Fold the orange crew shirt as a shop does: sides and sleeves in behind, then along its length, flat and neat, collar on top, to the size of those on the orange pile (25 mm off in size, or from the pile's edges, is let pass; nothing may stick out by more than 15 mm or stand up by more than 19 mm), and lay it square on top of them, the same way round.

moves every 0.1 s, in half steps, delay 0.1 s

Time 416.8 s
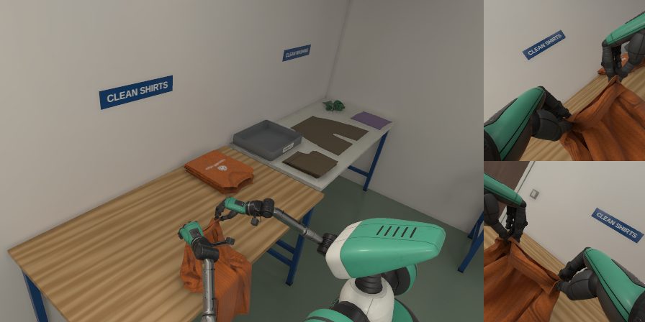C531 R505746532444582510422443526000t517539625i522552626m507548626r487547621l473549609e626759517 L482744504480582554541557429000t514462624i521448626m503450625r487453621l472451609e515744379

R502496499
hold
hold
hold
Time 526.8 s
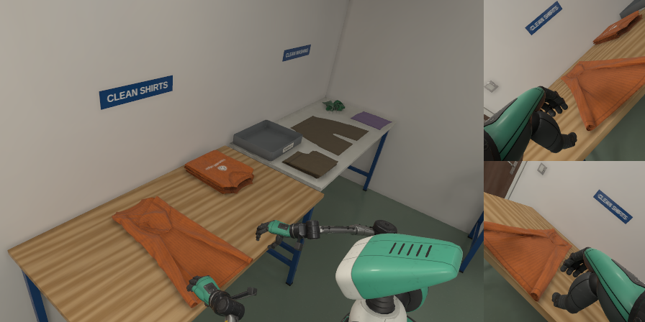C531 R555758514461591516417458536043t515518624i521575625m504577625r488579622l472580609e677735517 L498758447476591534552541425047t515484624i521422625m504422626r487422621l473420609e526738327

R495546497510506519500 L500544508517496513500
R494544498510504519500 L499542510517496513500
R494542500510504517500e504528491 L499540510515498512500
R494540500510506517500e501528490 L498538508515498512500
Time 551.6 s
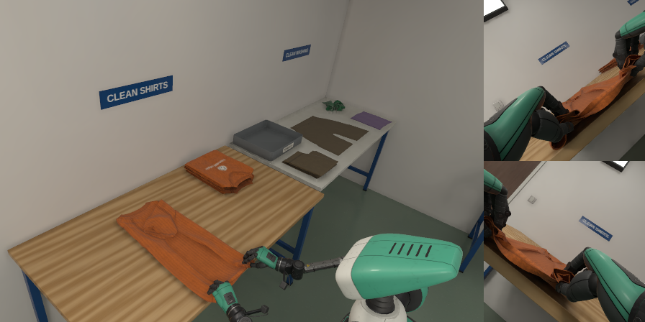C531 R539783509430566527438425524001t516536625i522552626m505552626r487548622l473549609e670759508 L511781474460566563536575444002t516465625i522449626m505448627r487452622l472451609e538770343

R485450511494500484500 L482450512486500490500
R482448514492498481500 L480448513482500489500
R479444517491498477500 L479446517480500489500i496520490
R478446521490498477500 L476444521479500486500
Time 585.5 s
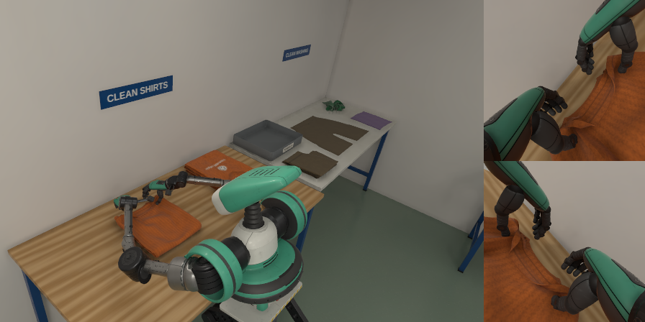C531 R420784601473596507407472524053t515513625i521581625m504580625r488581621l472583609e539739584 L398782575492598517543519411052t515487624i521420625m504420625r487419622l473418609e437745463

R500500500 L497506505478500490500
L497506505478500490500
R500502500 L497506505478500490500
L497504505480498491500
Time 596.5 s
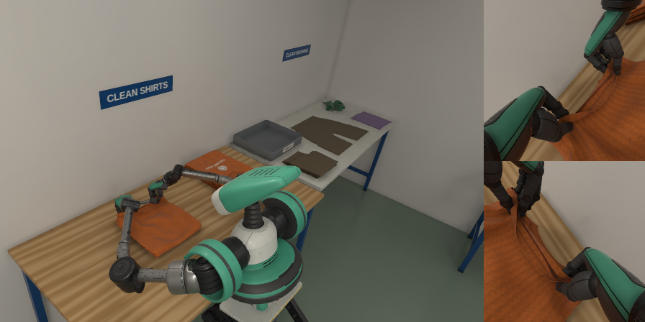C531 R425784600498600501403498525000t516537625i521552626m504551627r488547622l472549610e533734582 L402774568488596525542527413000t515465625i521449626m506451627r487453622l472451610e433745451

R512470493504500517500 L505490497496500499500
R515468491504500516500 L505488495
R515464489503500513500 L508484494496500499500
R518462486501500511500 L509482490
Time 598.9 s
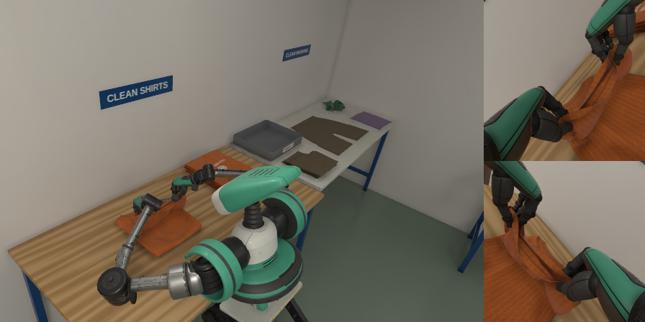C531 R454757576480598506406479526000t516537625i521552626m503551627r488547622l472549610e568728594 L428755545490598519544521413000t515465625i521449626m506451627r487453622l472451610e429738433

hold
hold
B498500500
B491500500
B480500500
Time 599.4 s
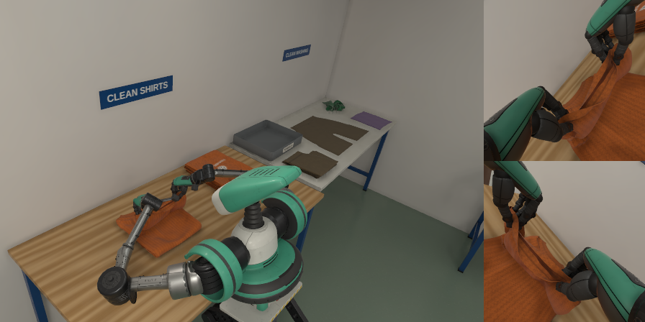C531 R454757576480598506406479526000t516537625i521552626m504551627r488547622l472549610e568728594 L429755545490598518544521413000t515465625i521449626m506451627r487453622l472451610e429738433

B469499501
B459499501
B450499501
B443499501
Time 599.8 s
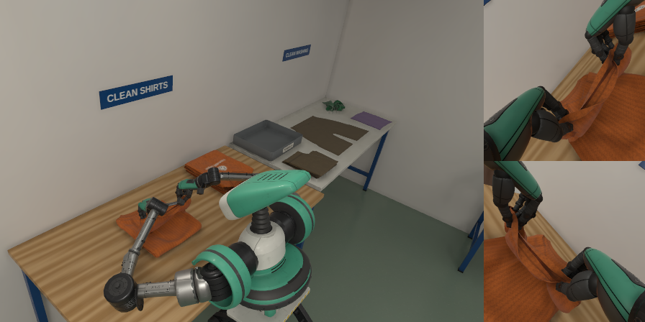C531 R463757569480598505406479526000t516537625i521552626m504551627r488547622l472549610e576728587 L437755538490598518544521413000t515465625i521449626m506451627r487453622l472451610e438738426

B437498502
B431498502
B428499502
B427499502
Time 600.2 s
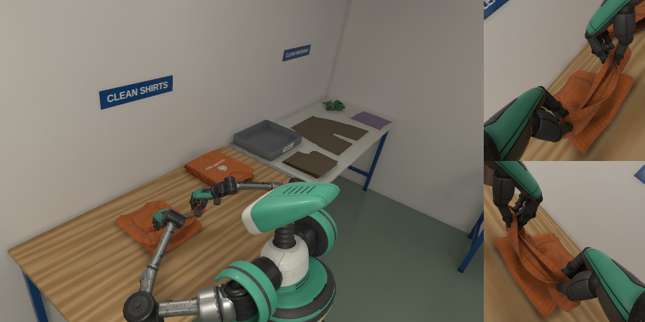C531 R482757553480598505406479526000t516537625i521552626m504551627r488547622l472549610e595728571 L456755522490598518544521413000t515465625i521449626m506451627r487453622l472451610e458738410

B427499502
B429498502
B434498501
B439498501
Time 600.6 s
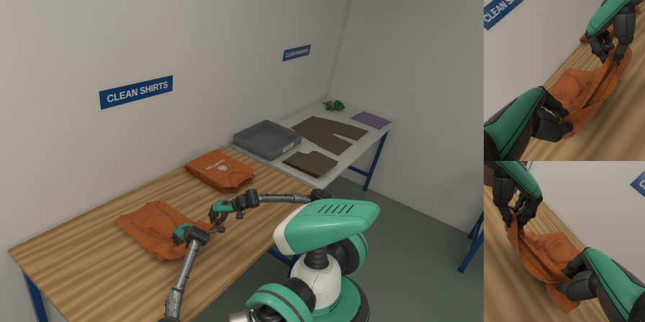C531 R504757534480598505406479525000t516537625i521552626m504551627r488547622l472549610e617728553 L479755503490598518545521413000t515465625i521449626m506451627r487453622l472451610e481738391

B446499501
B455500501
B465500501
B475499501
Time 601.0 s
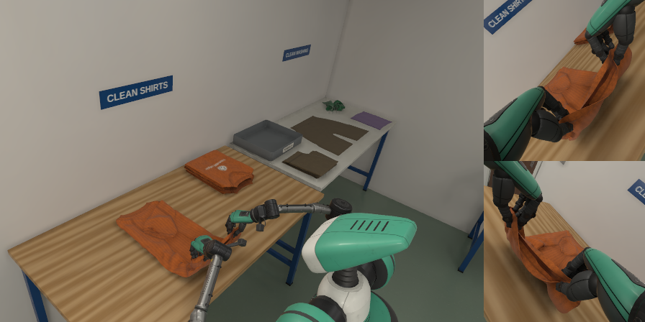C531 R522756520479598505406478525000t516537625i521552626m504551627r488547622l472549610e635728539 L497755488490598518545521413000t515465625i521449626m506451627r487453622l472451610e498738377

L497502503 B486499501
hold
hold
hold
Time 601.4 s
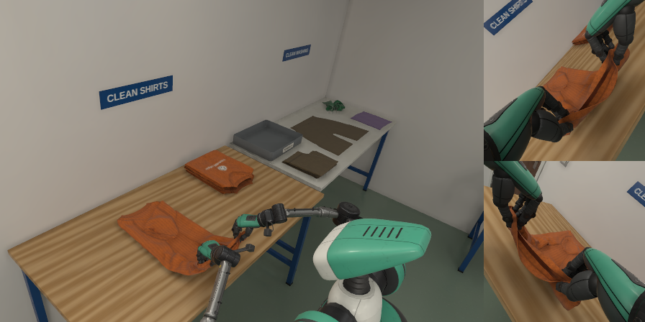C531 R527757516479598505406479525000t516537625i521552626m504551627r488547622l472549610e640728535 L502755484490598518545521413000t515465625i521449626m506451627r487453622l472451610e504738372

hold
hold
hold
hold
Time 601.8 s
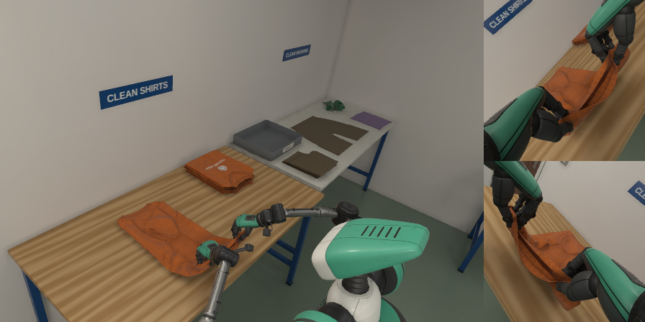C531 R527757516479598505405479525000t516537625i521552626m504551627r488547622l472549610e640728535 L502755484490598518545521413000t515465625i521449626m506451627r487453622l472451610e504738372

hold
hold
hold
R505506497501500504500 L505506495504500501500
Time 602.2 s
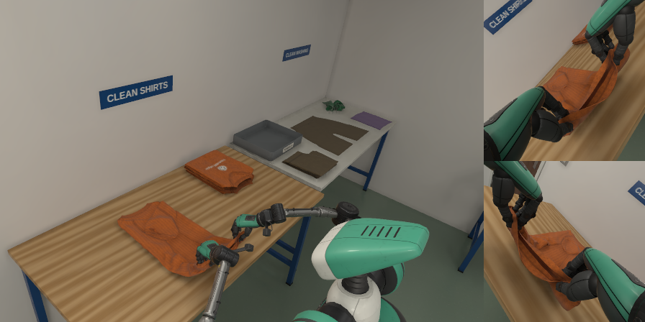C531 R527757516480598505405479525000t516537625i521552626m504551627r488547622l472549610e640728535 L501755484490598518545521413000t515465625i521449626m506451627r487453622l472451610e504738372

R510514494502502507500 L508514492507500504500
R513522491504502509500 L511520488509500504500
R513522489503502511500 L511522488511498505500
R513524489503502513500 L514524487513498505500
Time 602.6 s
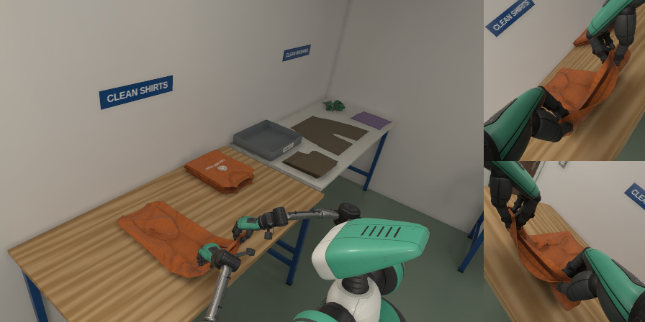C531 R528759515476597507407475525000t516537625i521552626m503551627r488547622l472549610e642730535 L503757483488597522545525414000t515465625i521449626m506451627r487453622l472451610e505739369

R515526489505502514500 L516526488513500507500
R516530488506502516500 L516530486514500508500
R518532488506502518500 L516534486514500508500
R518536486506502518500 L517536484516498508500
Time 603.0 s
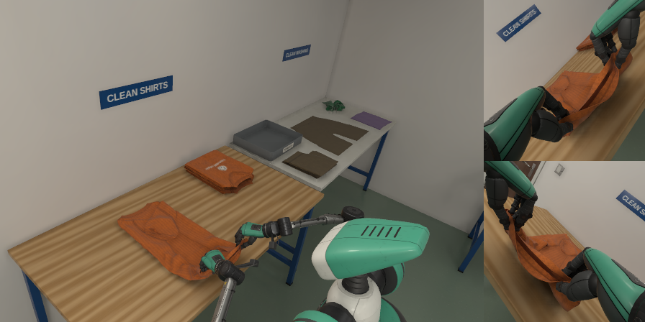C531 R530765513466594510410465525000t516538625i521552626m503551627r488547622l472549610e648734534 L505762481483594531544535418000t515465625i521449626m506450627r487453622l472451610e507743362

R518538488505502520500 L517536484518498511500t504465484
R518540486507502520500 L519538484520498511500
R520540487507504522500 L519540484520500511500
R518538486507504522500 L519540484520500511500
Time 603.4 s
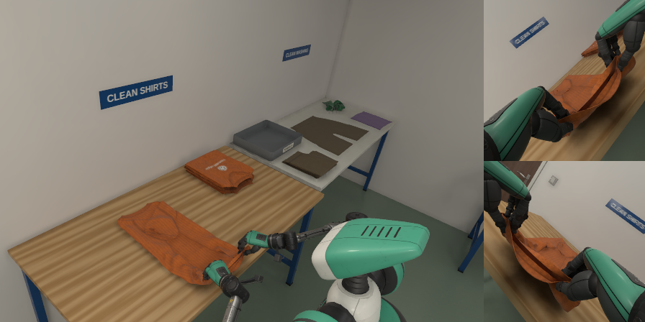C531 R534772510454588514416452525000t516538625i521552626m503551628r488547622l472549610e655739532 L508770479477588542542548423000t515465625i521449626m506450627r487453622l472451610e511748355

R518538488507504522500 L517540484520500511500
R515536489509502521500 L516536488520498511500
R513536489507502520500e516528486 L513534489518498511500
R510532492508504519500e512524487 L511532490516498508500e523524483
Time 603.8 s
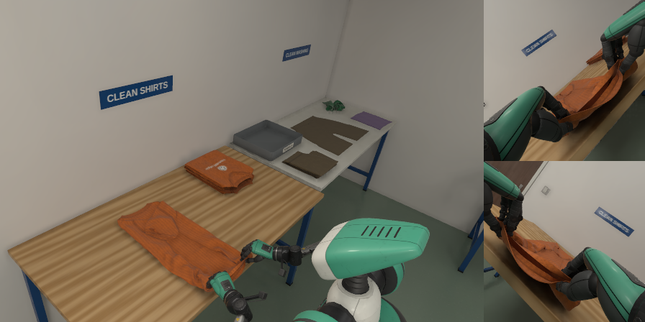C531 R537779508441579519425438524000t516538625i521552626m503551628r488547622l472549610e661746529 L511777476470579554539562431000t515465625i521449626m506450627r487453622l472451610e516754348

R510530492506504516500 L511532490516500508500e522520485
R508528494507502514500 L508528492514500508500
R508528494505502514500 L508526492513498507500
R507524496505502514500 L507522496511498507500
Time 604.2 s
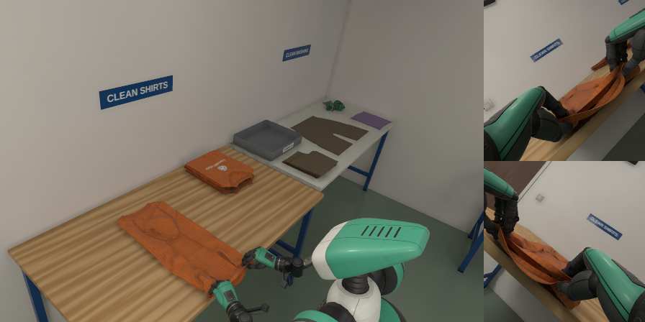C531 R538785506433570523433429523000t516538625i521553626m503551628r488547622l472549610e663751526 L513783474465570562535571439000t515464625i521449626m506450627r487453622l472451610e521758345

R507520496503502511500 L507522496509498506500
R505512497 L505514497
R501506498501500502500
L500502500500500500500
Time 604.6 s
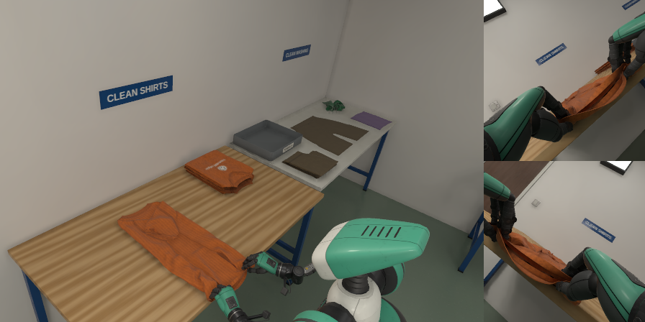C531 R540788505428565525439424522000t516538625i521553626m503552628r488547622l472549610e664755524 L514786474461565566533576444000t515464625i521449626m506450627r487453622l472451610e525762344

hold
hold
hold
R499500502t503531485i498482492m501488493r500501500l499502500 L500500500t504468485i498518492m499511493r500499500l500498500
R498498501t501512494i500498498m500503497r499507500l497511502 L499498502t502486494i500501499m498496498r500492501l497489502
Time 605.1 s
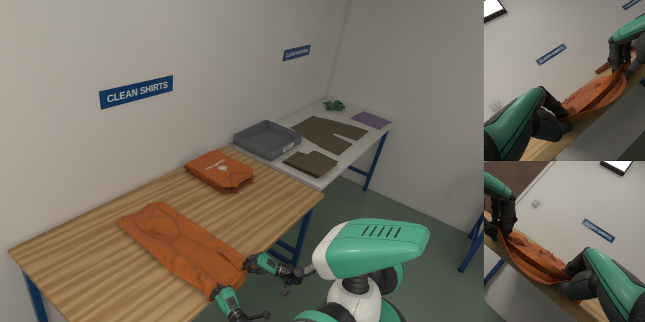C531 R540789505428564525439423521000t516538625i521553626m503552628r488547622l472549610e664755524 L514787474461565566533576444000t515464625i521449626m506450627r487453622l472451610e525762344

Rt499486499i499521501m501522499r499526502l497525502 Lt500513500i500480501m498477500r499475502l497476502
R496496499t498471501i498525500m501527500r499533500l501532499 L499496504t499526500i500473500m498473499r499470500l500470500
Rt499467501i498528499m502522499r500524500 Lt499530501i499475499m498479499r501478499
R498494499t500482500i499515498m501513498r501509498 L499496502t500517499i499484498m499487498r501491498l502489498
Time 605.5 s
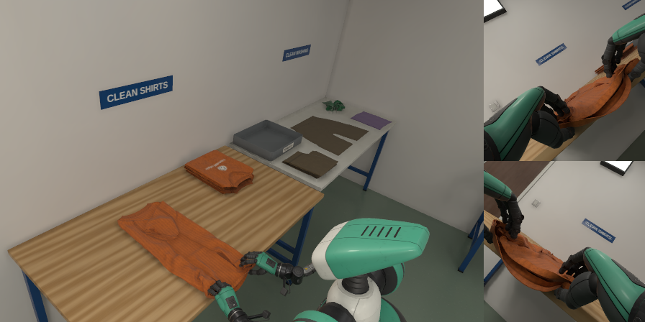C531 R539788505428564525439423521038t515521625i522573627m503574627r486575623l470578611e663755524 L514786474461565566533576444038t515480625i522427627m505426626r486426623l470424611e524762344

Rt500495499i499506499m501506499r501505499l501505499 L502496501t500505499r501493499l502494498
R501496498 L502496499i500498500m500496500
R505498497499500498500 L505496497
R507498496 L505496495l500499500
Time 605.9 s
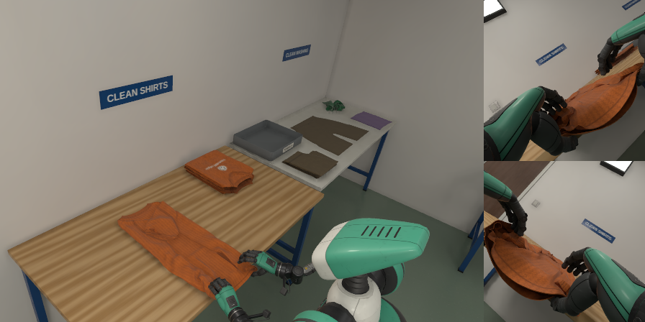C531 R539788505428564525439423521058t515510624i521583625m504583625r487583622l472586609e663755524 L514786474461565565533576444058t515490624i521417625m504417625r488417622l472415609e524762345

R507496496499500498500 L506496493499502498500
R508498494499498498500 L506498491497502497500
R508496494499498496500 L506496491
R508496492 L508496494496500499500
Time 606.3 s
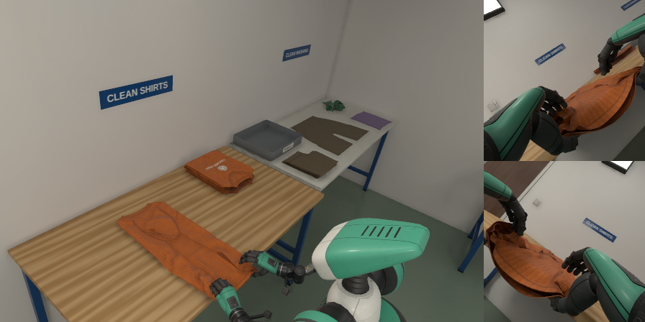C531 R541787504429566524438425522058t515510624i521583626m504583625r487583622l472586609e664754525 L515785473462566565533575443057t515490624i521417626m504417625r488417622l472415609e524761343

R508496494499498498500 L508496494496502499500
R508498494499498496500 L507496496496502499500
R506494493499498496500 L507496496497502497500
R504494493499500496500 L507494498497500497500
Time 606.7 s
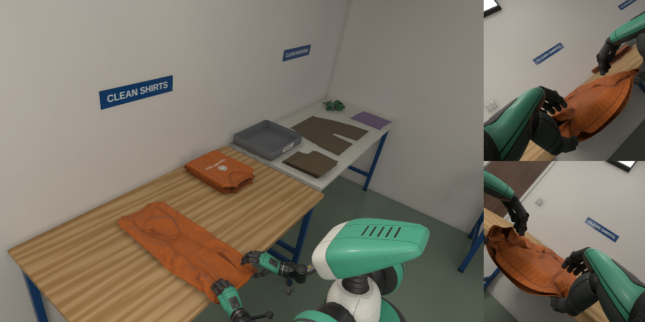C531 R542787503431568523435427521058t515510624i521583626m504583625r487583622l472586609e665753525 L517785472464568564533573441057t515490624i521417626m504417625r488417622l472415609e524760342

R502492494497500495500 L507492498495500497500
R502492494497498495500 L506492500495502497500
R503492495498498493500 L505492497495502497500
R506494493498498493500 L507492498495502497500
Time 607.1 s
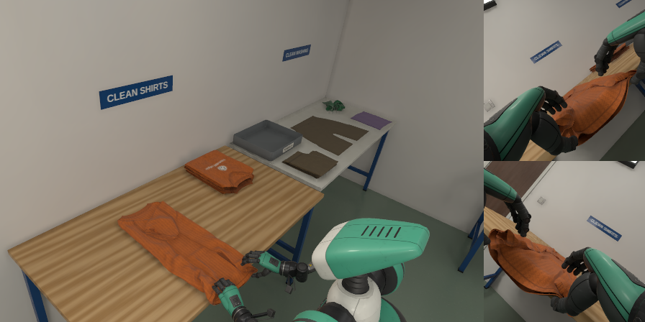C531 R543786501433571521433429522058t515510624i521583626m504583625r487583622l472586609e665751525 L518784471466571562535571438057t515490624i521417626m504417625r488417622l472415609e523759342

R506492493498498493500 L507492496492502498500
R506494493498498493500 L505494495492502498500
L503496497
hold
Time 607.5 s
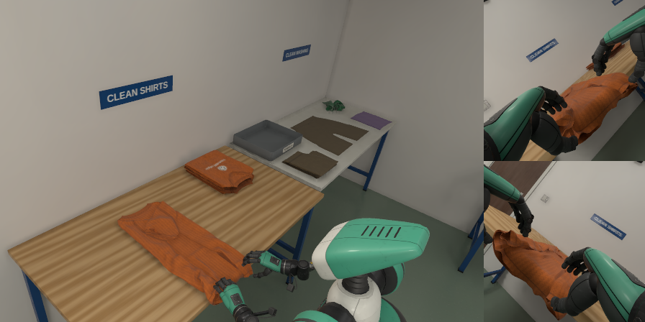C531 R544785500436574520429433522058t515510624i521583626m504583625r487583622l472586609e666750526 L520782470468574559535567435057t515490624i521417626m504417625r488417622l472415609e521757342

R500498500
hold
hold
hold
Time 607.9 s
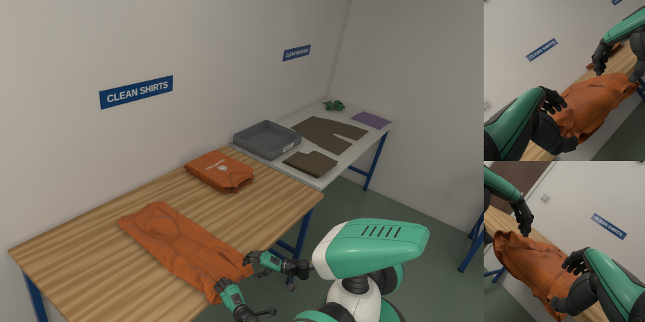C531 R544784500436574520429433522058t515510624i521583626m504583625r487583622l472586609e666749526 L520782470468574559535567434057t515490624i521417626m504417625r488417622l472415609e521756342

B497500500
B487500500
B473500499
B461500499
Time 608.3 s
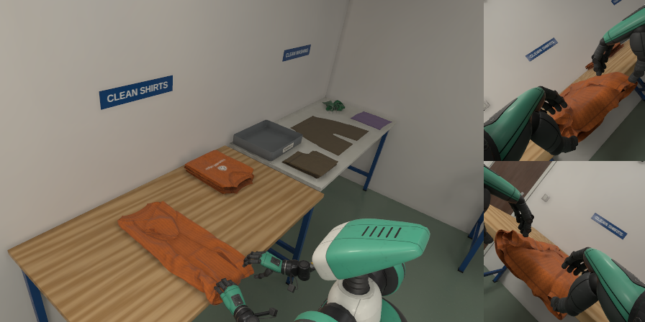C531 R546785499437575519429434522058t515510624i521583626m504583625r487583622l472586609e667749525 L521783469468575558536566434057t515490624i521417626m504417625r488417622l472415609e523756341

B459500499
B467500500
B484500500
hold
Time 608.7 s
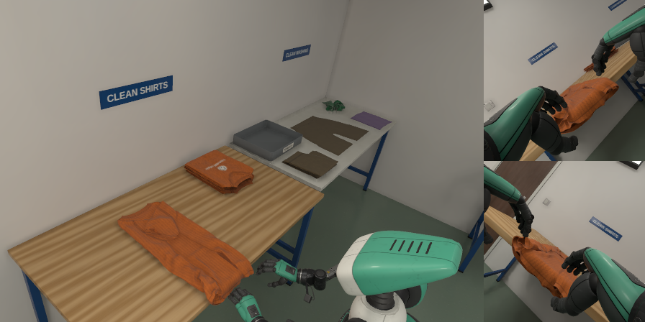C531 R559783488436574520429433522058t515510624i521583626m504583625r487583622l472586609e679749516 L535781458468574559535567435057t515490624i521417626m504417625r488417622l472415609e534756332

hold
hold
hold
hold
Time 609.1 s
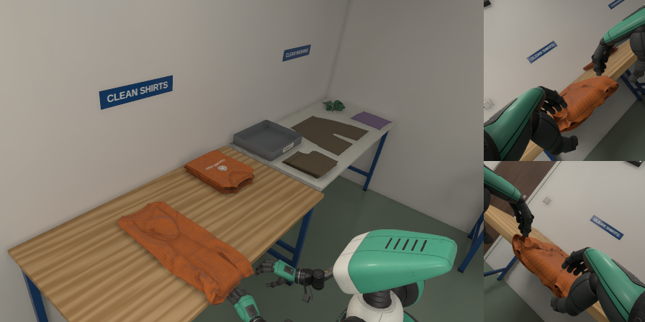C531 R557785489436574520429433522058t515510624i521583626m504583625r487583622l472586609e680749515 L533783460468574559535567434057t515490624i521417626m504417625r488417622l472415609e535757332

hold
hold
hold
hold
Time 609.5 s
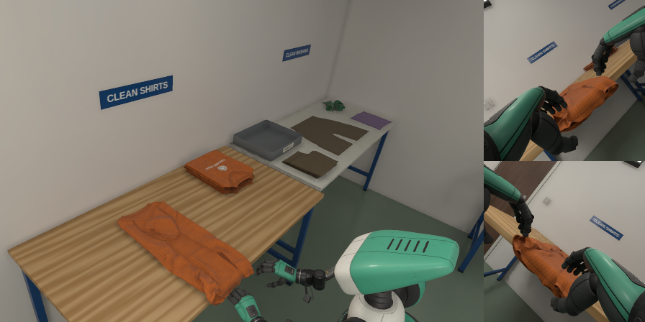C531 R558784489436574520429433522058t515510624i521583626m504583625r487583622l472586609e680749515 L533783459468574559535567434057t515490624i521417626m504417625r488417622l472415609e535756331

hold
R492508506502500507500t500495500i500504500m500505500r500505500l500504500 L493498502504500501500
R482518514505502514500t500490500i500510500m500511500r500511500l501507499 L486498507507500504500
R477522517504502516500 L481498510509500504500
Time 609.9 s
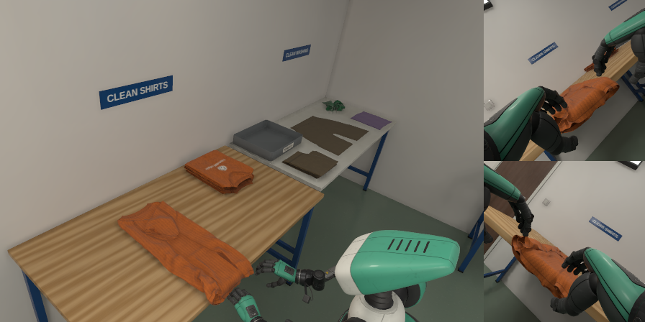C531 R557785490434572521431431522063t515508624i521586626m504585625r487586622l472589609e680750515 L533782460468573560535568436057t515490624i521417626m504417625r488417622l472415609e535756331

R477520517505502514500l500504498 L481498510509500504500
R479518517505502514500 L481498508509500504500
R479516517505502514500 L483498508509500504500
R481512518505502514500 L483498510509500504500
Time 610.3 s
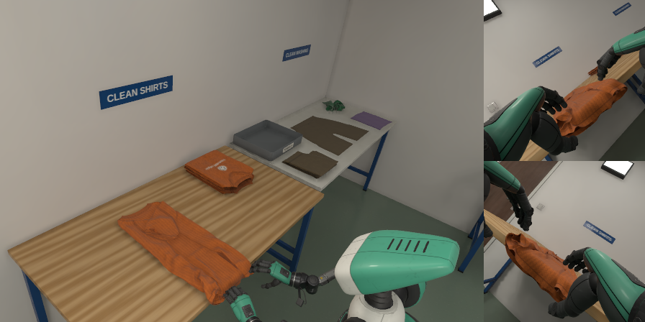C531 R552789493427565524439424520078t515501624i521593626m504593625r487594622l473591608e677755513 L529782462465568564532573440057t515490624i521417626m504417625r488417622l472415609e536758331

R481510516505502514500 L482500512507500504500
R481508516505502512500 L482500512507500504500
R484508514503502511500 L482498512507500504500
R484506514504500509500 L482498512505500503500
